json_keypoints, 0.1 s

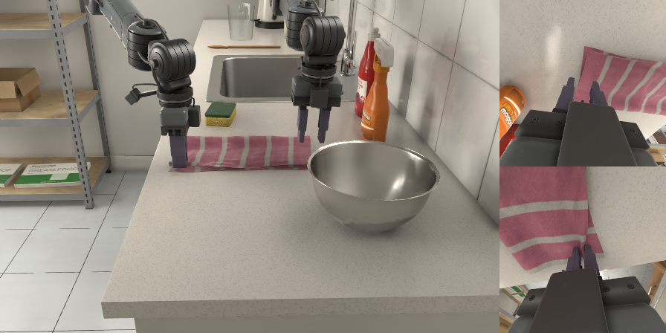R 451 -20 15, 2 0 -100, 100 -3 2, 11. L 414 256 51, 0 -4 -100, 1 -100 4, 32. Camera 1312 104 444, -89 2 -46, 2 100 0
{"right": {"points": [449.0, -20.0, 134.5, 435.8, -19.7, 14.2, 466.8, -20.5, 14.8]}, "left": {"points": [414.4, 260.7, 170.4, 414.0, 230.0, 51.5, 413.6, 282.2, 49.5]}}

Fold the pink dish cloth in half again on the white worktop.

{"right": {"points": [442.0, -20.9, 132.6, 430.3, -20.6, 12.3, 458.4, -21.3, 12.9]}, "left": {"points": [413.8, 260.7, 170.3, 413.4, 230.0, 51.4, 413.0, 282.2, 49.4]}}
